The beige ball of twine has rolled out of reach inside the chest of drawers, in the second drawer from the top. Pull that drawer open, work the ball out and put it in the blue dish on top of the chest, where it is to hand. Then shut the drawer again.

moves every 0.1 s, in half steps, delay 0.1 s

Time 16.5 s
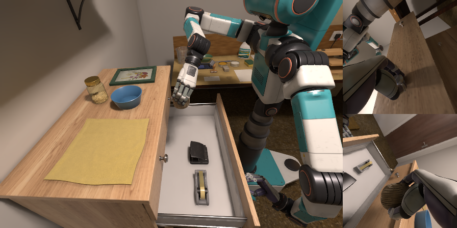C540 R501591393456590504492501400065t515507623i521587623m504587623r487582620l472582606e528537496 L565681334400505508494542409016t516467621i523436623m503437622r488442620l472440608e592609299

R432424502t499531493m501488498 Lt506462477m502512495
R420438505
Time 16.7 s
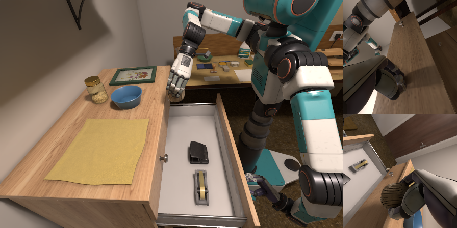C540 R497584393457590504492500400065t515507623i521587623m504587623r487582620l472582606e529535496 L565681334400505508494542409016t516467621i523436623m503437622r488442620l472440608e592609299

R412452502
R406466504e490506473
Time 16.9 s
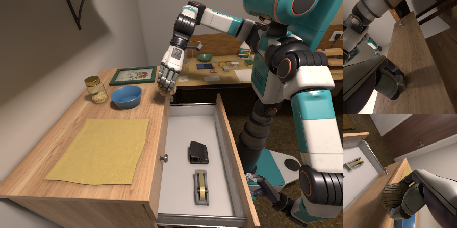C540 R485576393457590503492500400065t515507623i521587623m504587623r487582620l472582606e528535494 L565681334400504508495542409016t517467621i523436623m504437622r488442620l472440608e592609299

R401472506e488508467
R399478505e485516459
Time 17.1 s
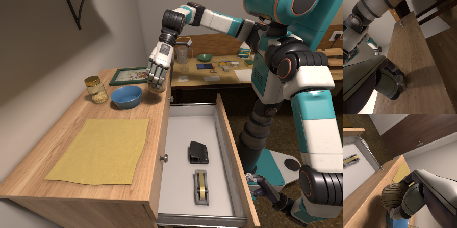C540 R474572394457590503492500400065t514507623i521587623m504587623r487582620l472582606e526536490 L565681334400505508494542409016t517467621i523436623m504437622r488442620l472440608e592609299

R397486505e483520451
R405496506
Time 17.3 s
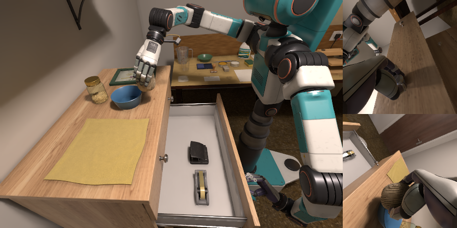C540 R463571395457590503492500400065t514507623i521587623m504587623r487582620l472582606e524538484 L565681334400504508494542409016t517467621i523436623m504437622r488442620l472440608e592609299

R416504505
R436512502 L508498497
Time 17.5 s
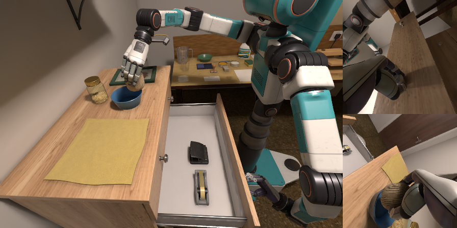C540 R455570395457590503492500400065t514507623i521587623m504587623r487582620l472582606e524540481 L565681334400505508494542409016t517467621i523436623m504437622r488442620l472440608e592609299

R458518501
R480514503
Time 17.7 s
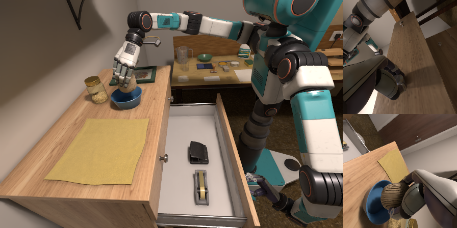C540 R446572396457590503492500400065t514507623i521587623m504587623r487582620l472582606e522544474 L565681334400504508494542409016t517467621i523436623m504437622r488442620l472440608e592609299

R494506502
hold
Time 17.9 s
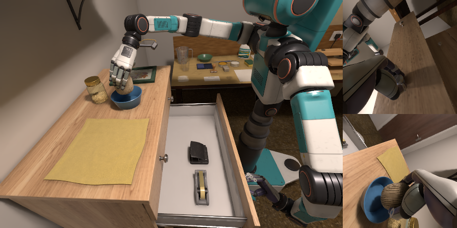C540 R444574396457590503492500400065t514507623i521587623m504587623r487582620l472582606e521544474 L565681334400505508494542409016t517467621i523436623m504437622r488442620l472440608e592609299

hold
R502496500
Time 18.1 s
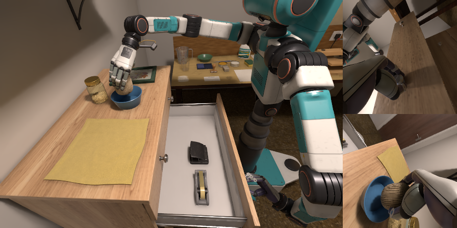C540 R445574396457590503492500400065t514507623i521587623m504587623r487582620l472582606e522544474 L565681334400504508494542409016t517467621i523436623m504437622r488442620l472440608e592609299

hold
hold
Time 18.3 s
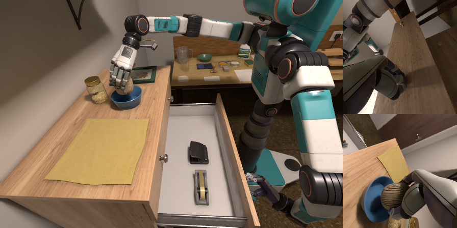C540 R444574396456590503492500400065t514507623i521587623m504587623r487582620l472582606e522544474 L565681334400505508494542409016t517467621i523436623m504437622r488442620l472440608e592609299

R502498498
R502500498 Lt504470485i497520494m500509497
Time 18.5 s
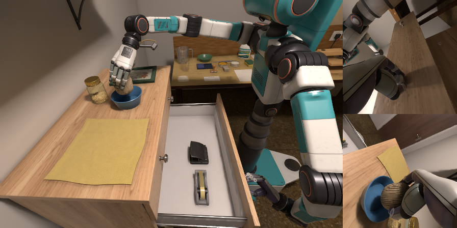C540 R444574396456590503492500400065t514507623i521587623m504587623r487582620l472582606e522544474 L565681334400504508494542409016t517467621i523436623m504437622r488442620l472440608e592609299

R502510500 L504498498t501489496i499507498m500503499
R502524502 L500498498t500501500i500499500m500499500
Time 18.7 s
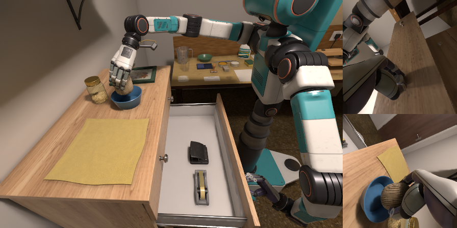C540 R444574396456590503492500400065t514507623i521587623m504587623r487582620l472582606e522544474 L565681334400505508494542409016t517467621i523436623m504437622r488442620l472440608e592609299

R500538502t501531494 Lr500499500l500499500
R500546500e497516508 L498498498i500499500m500499500r500498500l500498500
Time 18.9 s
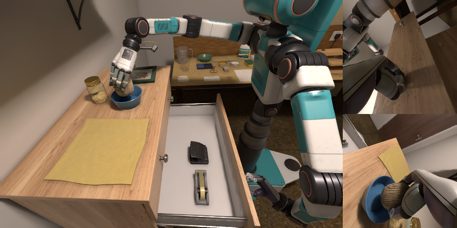C540 R444578396456590504492500400065t514507623i521587623m504587623r487582620l472582606e521547475 L565681334400505508494542409019t517469621i524434623m504436622r488442620l472440608e592609299

R500542498 Lt500500499m500499500r500498500
R500532500 Lt500502499i500498500m500497500r500496500l500496500
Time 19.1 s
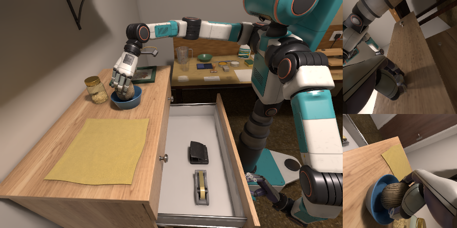C540 R444583396457590504492500400065t514507623i521587623m504587623r487582620l472582606e521549476 L565681334400505508495542409020t517469621i524433623m504435622r488440620l472438608e592609299

R500526502 Lt500508500i499494500m500492501r500492500l500491500
R502520502 Lt499512501i498490500m500487501r500486500l499487500
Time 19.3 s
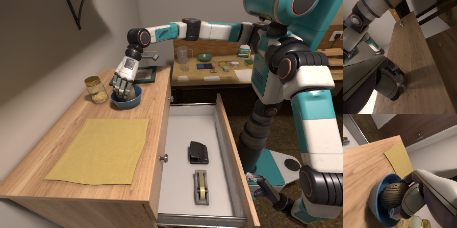C540 R444587396456590503492500400065t514507623i521587623m504587623r487582620l472582606e521551476 L565681333400505508495542409022t517470621i524432623m504434622r488438620l472436608e592609299

R502510500 Lt499512501i497488499m500482501r500489500l500487499
Lt499511501i498490500m500478500r500489500l500487498
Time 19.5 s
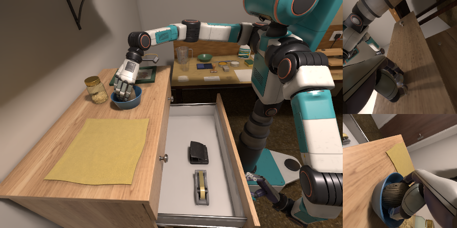C540 R444589396456590503492500400065t514507623i521587623m504587623r487582620l472582606e521551476 L565681333400505508495542409036t516478621i523426623m504428622r488430620l472428608e592609299

Lt499508500i499493500m500478499r500489500l501490498
Lm500483499
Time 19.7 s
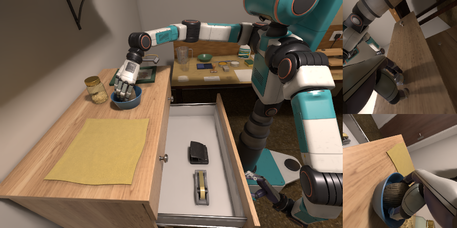C540 R444589396456590503492500400065t514507623i521587623m504587623r487582620l472582606e521551476 L565681333400505508495542409052t515484622i521419623m504416622r488424620l472420607e592609299

Rt501524496i499486500m500491499r501497500
Rt500508500i499495501m500497500r500499500 Lm500497500l500498500
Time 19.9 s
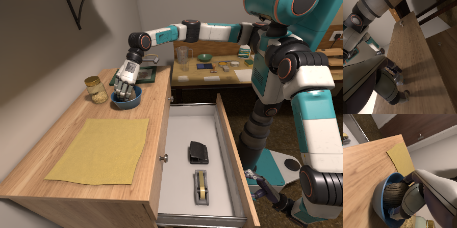C540 R444589396456590503492500400065t514507623i521587623m504587623r487582620l472582606e521551476 L564681333400505508495542409061t515487622i521417623m504405621r488418620l472416606e592609299

Rt500499500i500501500m500501500r500501500 Lm500506501l500499500
Rl500501500 Lm500512502
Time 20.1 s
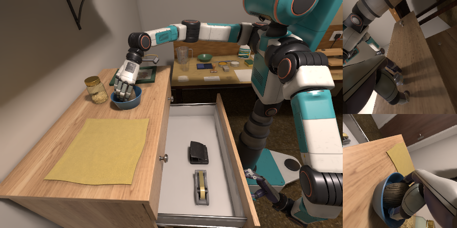C540 R444589396456590503492500400067t514506623i521588623m504588623r488583620l472582606e521551476 L565681333400505508495542409062t515487622i521417623m504403621r488417620l472415606e592609298

R500502500i500501500m500501500r500501500l500502500 Lt500496500i500501500m500503501r500499500
R500500502t501500500i500501500m500501500r500501500 Lt501483498i500507500m500504501
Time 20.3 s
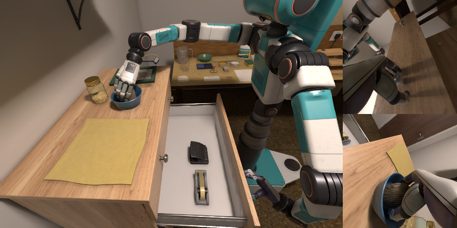C540 R444589396456590503492500400069t514505623i521589623m504589623r487584620l472583606e521551476 L565681333400505508495542409060t515488622i521417623m504409623r488417620l472415605e592609298

R500500502t501497500i500503500m500503500r500503500l500503499 L498500500t502472494i499514500m500506500
Rt501493499i500507499m500507500r500509500l500507498 Lt503471492i499516499m500508500
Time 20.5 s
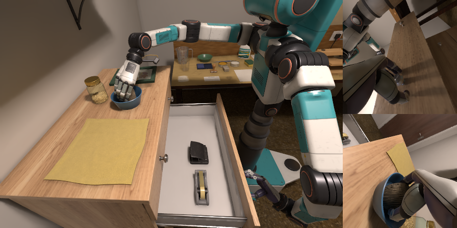C540 R444589396456590504492500400070t514504623i521590623m504590623r487584620l472584606e521551476 L565681333400505509494542409049t515479621i521421623m504410623r488416620l472415605e592609299

Ri500508498m500507500r500512500l500511496 Lt502484495m500510499
Rt500497499i500505499m500504500r500509500l500508497 Lt501493498i500504499m500508500r500505500l500505501
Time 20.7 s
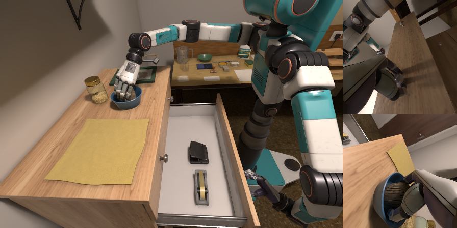C540 R444589396456590504492500400078t515500622i521593622m504594623r487589620l472588605e521551476 L565681333400505509494542409032t516468619i520430623m504411623r488416620l472415605e592609299

Ri500501500l500505498 Lt500499500i500499500m500505500r500506500l500506501
Ri500498500 Lt499503501i500497500m500501501
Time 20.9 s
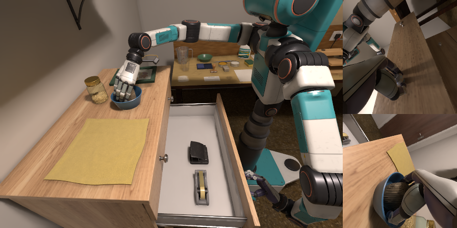C540 R444589396456590504492500400083t515499622i521597621m504596623r487596620l472594602e521551476 L565681333401505509494542409030t516468619i520431623m504414622r488418620l472417606e592609299

R500492498 Lt499500501i501500500m500504501r500504499l500503501
R500478498 Lt499501501m500505500r500506499l500505501
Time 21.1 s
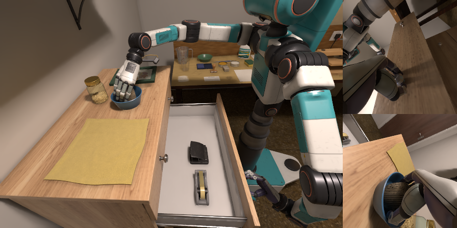C540 R444589396456590504492500400082t514499622i521595621m504596623r487596620l472595602e521551476 L565681333401505509494542409033t516470620i520429623m504415623r488422620l472421607e592609299

R500464500 L496498500t499502501i501500500
R502446502 L480498501i500499500r500504500l500504501
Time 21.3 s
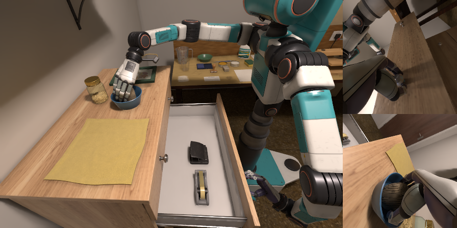C540 R444586396456590503492500400081t514499622i521595621m504596623r487596620l472595602e521550476 L565681333400505509494542409032t516470621i521430623m504416623r488425619l472423607e592609299

R504430504 L458500501t500506501i500495500m500501500r500499501l500499500
R515426515e509458515 L426500503t500514501i500489500r500489500l500490498
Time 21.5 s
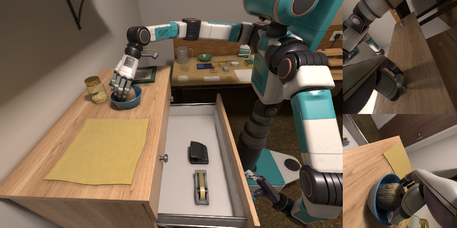C540 R444581396456590503492500400081t514499622i521595621m504596623r487596620l472595602e521548475 L564681334401505509494542410033t515471621i521429623m504418622r488427619l472425608e592609298

R528430530e515456541 L398500503
R545442555e519466573 L379498504t500513501
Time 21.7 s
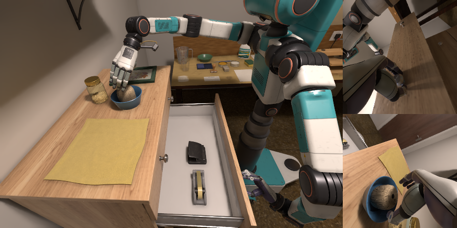C540 R447571398456590503492500400082t514499622i521595621m504596623r487596620l472595602e523541479 L557681334401505510493542410040t516475621i521422623m504417622r488421620l472420607e589608298

R556458568e524476590 L373498506
R556468560e527482582 L375500506
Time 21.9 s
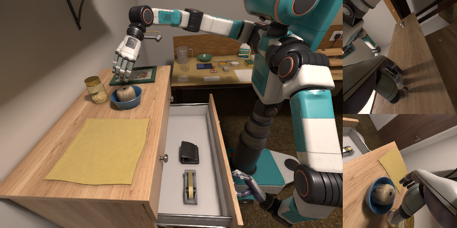C540 R453565405456590504491500400082t514499622i521595621m504596623r487596620l472595602e526538489 L545681335401504510493542410046t516479621i521419623m504418622r488416619l472416606e585607299

R551474549e528482568 L375500504
R536482536e521490547 L375500504
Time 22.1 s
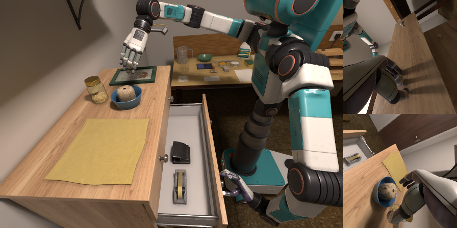C540 R459562411456590503492500400082t514499622i521595621m504596623r487596620l472595602e529536497 L534681336401504509493542410049t515482621i521418623m503418622r488416619l472415606e581608299

R522486526 L375498506
R509494513 L373498506
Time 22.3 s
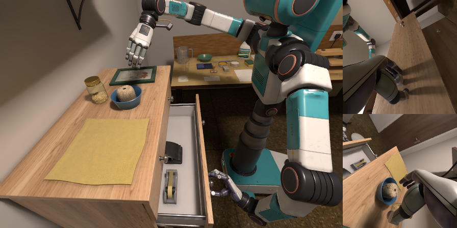C540 R462560414456590503492500400082t514499622i521595621m504596623r487596620l472595602e530536499 L525681337401504509493542410049t516482621i521418623m503418622r488416619l472415606e579608300

R502498504 L375498504e450510527
L377498504i499499500
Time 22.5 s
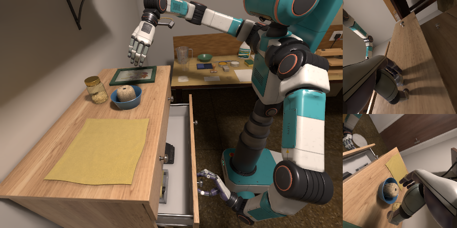C540 R464559416456590503492500400082t514499622i521595621m504596623r487596620l472595602e531536501 L510681338401504509493542410049t516483621i521418623m504418622r488416619l472415606e573610304

L381498506t499504501
L397498505
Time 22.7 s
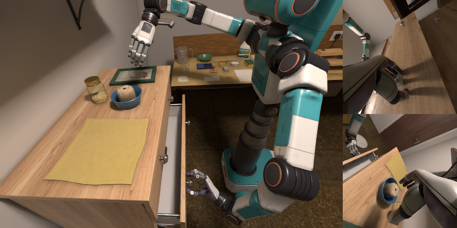C540 R463559416456590503492500400082t514499622i521595621m504596623r487596620l472595602e531536501 L498681339401504509493542410050t516483621i521418623m504417622r488416619l472415606e568612307

L418498503
L438498502
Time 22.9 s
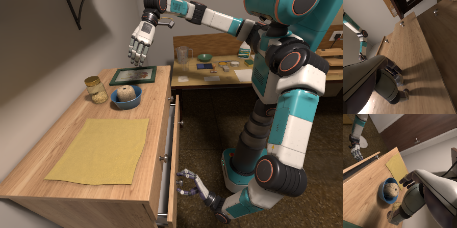C540 R463560416456590503492500400082t514499622i521595621m504596623r487596620l472595602e531536501 L489681340401504509494542410051t516483622i521418623m504418622r488416619l472415606e565614310

R502500500 L450498501
L456498501
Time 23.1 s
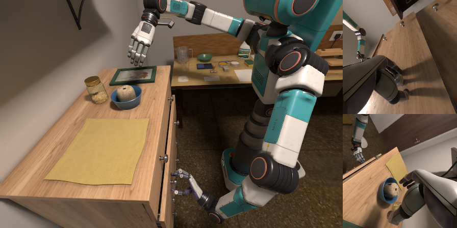C540 R463560416456590503492500400082t514499622i521595621m504596623r487596620l472595602e531536501 L484681340401505509494542410051t515484622i521418623m504418622r488416619l472415606e563615312

L460498499
R498500500 L470498500
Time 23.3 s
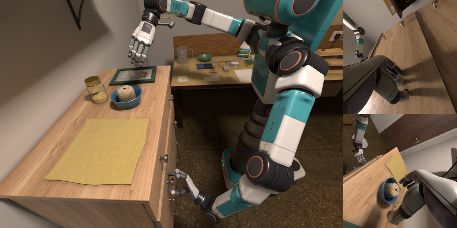C540 R463560416456590503492500400082t514499622i521595621m504596623r487596620l472595602e531536501 L481681340401505509494542410051t515484622i521418623m504418622r488416619l472415606e561615314

hold
L482498499
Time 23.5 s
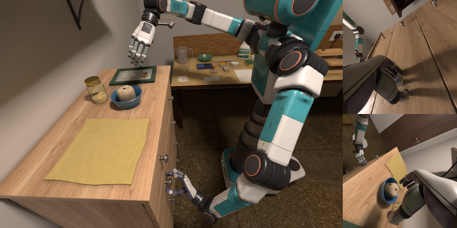C540 R463560416456590503492500400082t514499622i521595621m504596623r487596620l472595602e531536501 L480681340401505509494542409051t515484622i521418623m503418622r488416619l472415606e561616314

hold
hold
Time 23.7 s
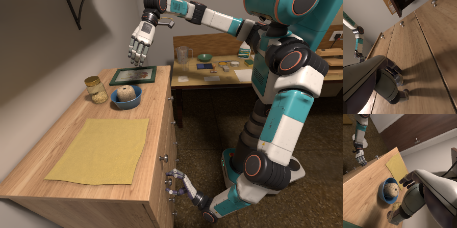C540 R463560416456590503492500400082t514499622i521595621m504596623r487596620l472595602e531536501 L480681340401505509494542410051t515483622i521418623m503417622r488416619l472415606e561616314

hold
L498498498t500504500i500499500m501498501r500499500l500499500
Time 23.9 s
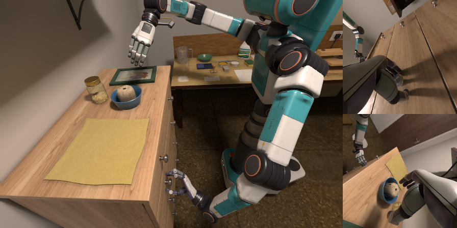C540 R464560416456590504492500400082t514499622i521595621m504596623r487596620l472595602e531536501 L480681340401505509494542410051t515484622i521418623m503418622r488416619l472415606e561616314

R498500500 L520498495t500509501i500494500m501494501r500495501l500495499e507486480
L554496496t500513500i501490499m500489501r500491500l500492497e520478467
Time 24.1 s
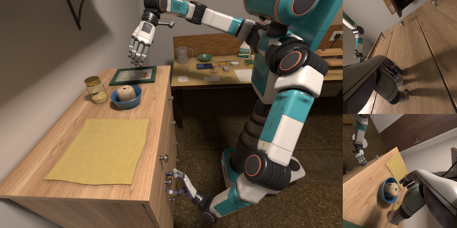C540 R463560416456590504492500400082t514499622i521595621m504596623r487596620l472595602e531536501 L480681340400505509494542410053t515485622i521417623m504418622r488416619l472415606e561615314

L582494495t500512500i501489499m500489500r500490500l500492497e537474458
L593490492l500494498e543472457
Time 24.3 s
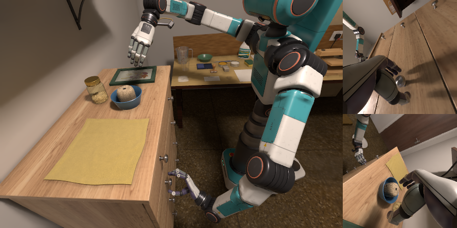C540 R463560416456590503492500400082t514499622i521595621m504596623r487596620l472595602e531536501 L488681340400505508495542409069t515494622i521410622m504410623r487410620l472410604e566612308

L587488494e539474462
L565488494
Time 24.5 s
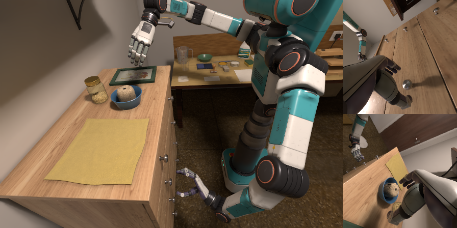C540 R463560416456590503492500400082t514499622i521595621m504596623r487596620l472595602e531536501 L495680339400505508495542409078t515499622i521406622m504406623r487406619l472407603e568610306

L540490499
L518494501
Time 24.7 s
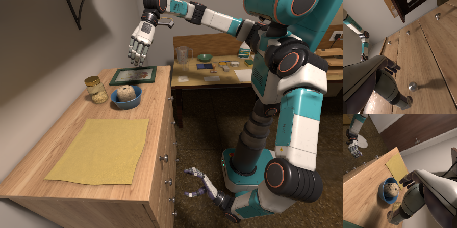C540 R463560416456590503492500400082t514499622i521595621m504596623r487596620l472595602e531536501 L504678338400505508495542409079t515499622i522405622m504405623r487405619l472406602e572607302

L506498500
hold
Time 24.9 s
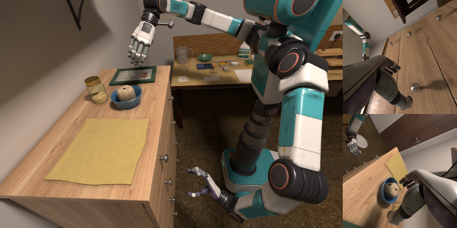C540 R463560416456590503492500400082t514499622i521595621m504596623r487596620l472595602e531536501 L506678338400505508495542409080t515499622i522405622m504405623r487405619l472405602e573607301

hold
hold
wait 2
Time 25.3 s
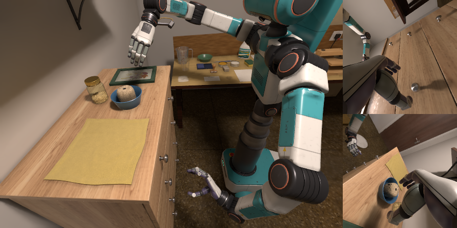C540 R463560416456590503492500400082t514499622i521595621m504596623r487596620l472595602e531536501 L506678338400505508495542409080t515499622i522405622m504405623r487405619l472405602e573607301

R500500500
hold
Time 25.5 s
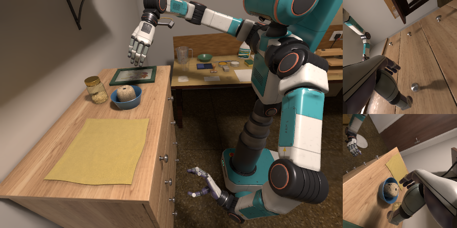C540 R463560416456590503492500400082t514499622i521595621m504596623r487596620l472595602e531536501 L506678338400505508495542409080t515499622i522405622m504405623r487405619l472405602e573607301

hold
R504498500 L502498500
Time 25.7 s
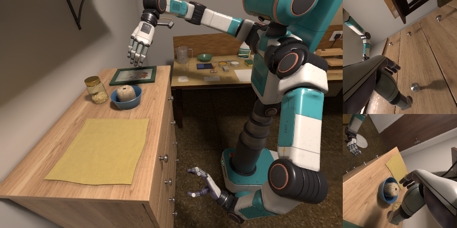C540 R463560416457590503492500400082t514499622i521595621m504596623r487596620l472595602e531536501 L505678338400505508495542409080t515499622i522405622m504405623r487405619l472405602e573607301

hold
hold
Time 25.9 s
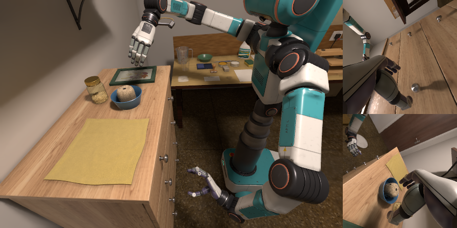C540 R464560416456590504492500400082t514499622i521595621m504596623r487596620l472595602e531536501 L506678338400505508495542409080t515499622i522405622m504405623r487405619l472405602e573607301

L498500498
hold
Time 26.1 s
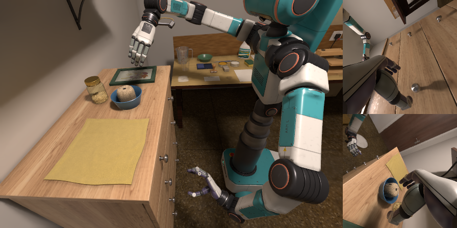C540 R463560416456590503492500400082t514499622i521595621m504596623r487596620l472595602e531536501 L506678338400505508495542409080t515499622i522405622m504405623r487405619l472405602e573607301

hold
